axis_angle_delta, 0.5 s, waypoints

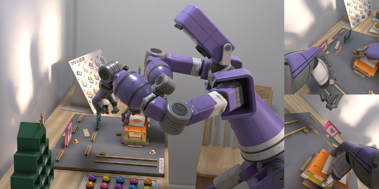R 449 73 100, 4 -18 -98, 100 0 4, 87, tips 15 -5 125, 23 99 126, 6 95 125, -10 42 56. L 545 224 186, -39 -14 -91, -81 52 27, 7, tips 18 -32 107, 18 -63 108, 6 -43 74, -10 -40 66. Base. Camera 365 1854 763, 4 -96 -28, -100 -5 6

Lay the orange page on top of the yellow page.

right position: 0.0 -0.1 -0.4; rotation: -0.07 0.52 -0.85 0.3; gripper: 7.2; thumb: 0.0 1.0 0.1; index: 0.0 -0.1 0.0; middle: 0.0 -0.5 0.0; ring: 0.0 -0.1 0.1
left position: -1.1 2.8 -0.2; rotation: 0.10 -0.69 -0.72 34.5; gripper: 0.6; thumb: 0.0 0.0 0.0; index: 0.0 0.0 0.0; middle: 0.0 0.0 0.0; ring: -0.1 0.0 0.0
base: 0.0 0.0 0.0
